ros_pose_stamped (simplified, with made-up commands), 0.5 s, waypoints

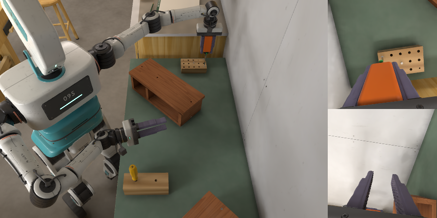R 400 241 217, 48 88 0, 0 0 -100, 40. L 205 799 162, 0 0 -100, -73 -69 -1, 42. Base. Camera 877 -251 1180, -43 45 -78, 73 68 -1
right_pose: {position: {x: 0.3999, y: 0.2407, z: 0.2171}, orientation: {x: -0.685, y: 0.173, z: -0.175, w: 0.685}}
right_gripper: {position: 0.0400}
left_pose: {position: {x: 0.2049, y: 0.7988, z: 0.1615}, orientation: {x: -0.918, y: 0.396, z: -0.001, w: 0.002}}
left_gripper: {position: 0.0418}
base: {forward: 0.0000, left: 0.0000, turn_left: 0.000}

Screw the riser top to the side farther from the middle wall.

right_pose: {position: {x: 0.4000, y: 0.2402, z: 0.2172}, orientation: {x: -0.683, y: 0.176, z: -0.176, w: 0.686}}
left_pose: {position: {x: 0.2049, y: 0.7988, z: 0.1535}, orientation: {x: -0.918, y: 0.397, z: -0.002, w: 0.007}}
left_gripper: {position: 0.0317}
base: {forward: -0.0002, left: 0.0000, turn_left: 0.000}
